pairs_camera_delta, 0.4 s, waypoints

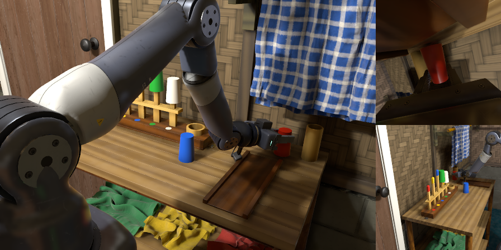R 288 32 938, 86 4 51, -47 -35 81, 41. Base. Camera 466, 2 -92 -40

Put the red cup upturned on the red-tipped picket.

position x=-138 y=-36 z=-53 rotation rx=-0.1 ry=-2.5 rz=-1.0 grip=-2 | base forward=+0 left=+0 turn_left=+0.0
